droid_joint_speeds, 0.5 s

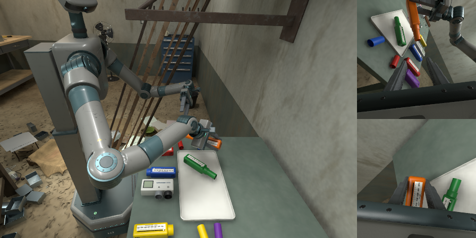R joints 23 65 -30 113 -132 51 90, 655 -415 171, 71 18 -68, -49 -57 -66, 44. L joints 38 3 -26 75 -90 94 0, 565 -109 177, -38 -86 -33, -42 -16 89, 56. Torso joints 791. Camera 279 -1028 759, 22 81 -54, 97 -24 4

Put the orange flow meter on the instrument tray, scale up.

[0.23, 0.10, -0.16, -0.30, 0.27, 0.53, -0.24, 0.73, 0.00, 0.00, 0.00, 0.00, 0.00, 0.00, 0.00, 0.57, 0.000]
